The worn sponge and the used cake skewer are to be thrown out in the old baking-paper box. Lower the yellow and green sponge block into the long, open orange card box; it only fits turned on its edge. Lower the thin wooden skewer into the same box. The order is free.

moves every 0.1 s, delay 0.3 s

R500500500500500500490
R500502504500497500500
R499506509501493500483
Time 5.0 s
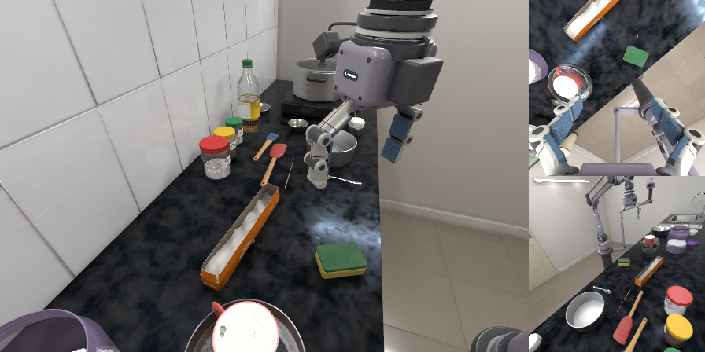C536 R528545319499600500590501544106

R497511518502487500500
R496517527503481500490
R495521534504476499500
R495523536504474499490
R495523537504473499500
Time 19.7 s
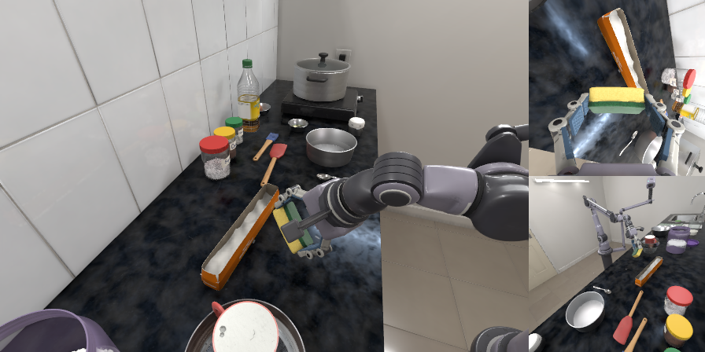C536 R512591337459581542462443573085

R472501503484518517500
R472502503484518517500
R473503502484517516500
R474503502484516516500
R476505502485514515500
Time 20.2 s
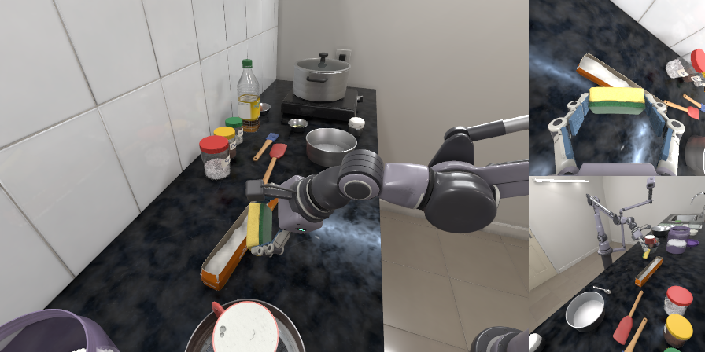C536 R496591339446576536508463592085

R483506502488511511500
R490505501492507507500
R495502501
R498500500499501501500
R500500500
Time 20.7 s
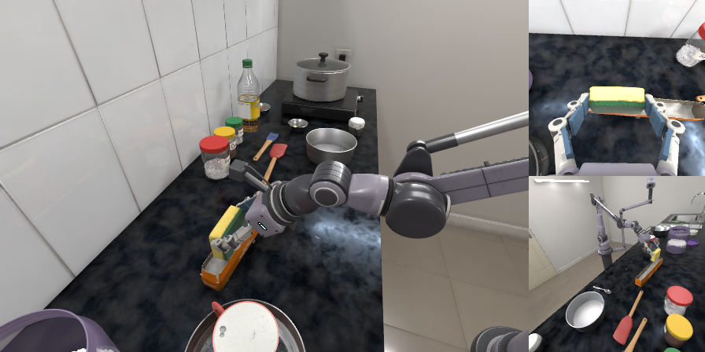C536 R483594340435569532541496591085

hold
R500502500
R500509501501500499500
R499517502501501499500
R499524502
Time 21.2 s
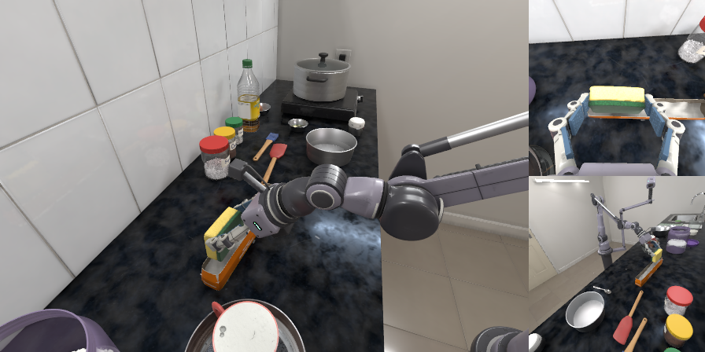C536 R482594340434568532544500590085

R500527501
R500523500
R500517500
R500509500
R500503500
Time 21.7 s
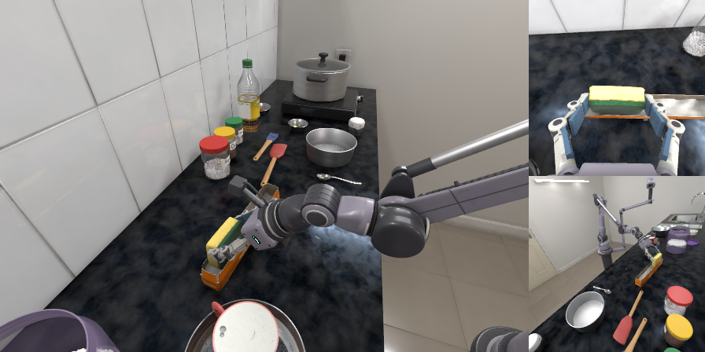C536 R482604341434568533545499589085

hold
hold
R500500500500500500518
hold
hold
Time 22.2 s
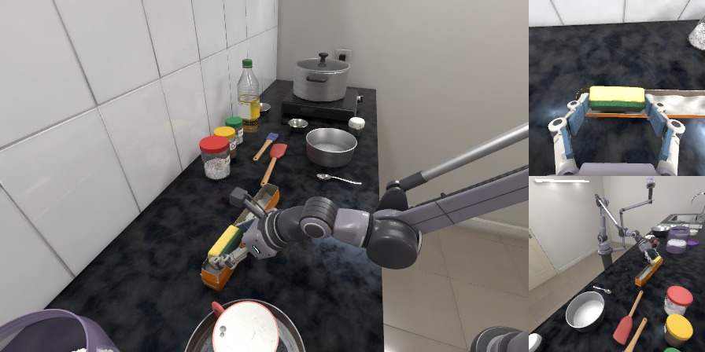C536 R482609341435568533545499589085

hold
R500499500
R502493499
R504485498
R507475496
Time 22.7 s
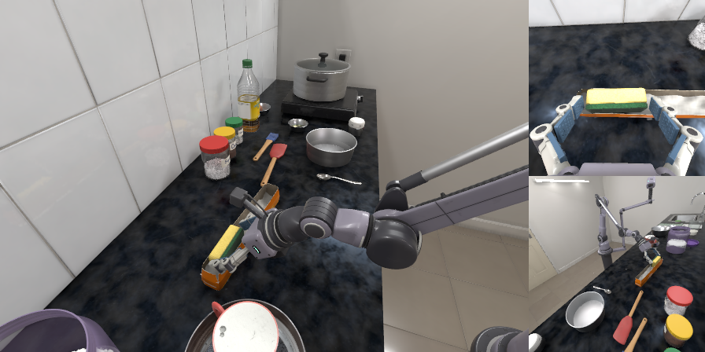C536 R482609341435568533545499589103

R511467494
R514463493
R514464493500500500500
R510473495
R507482497
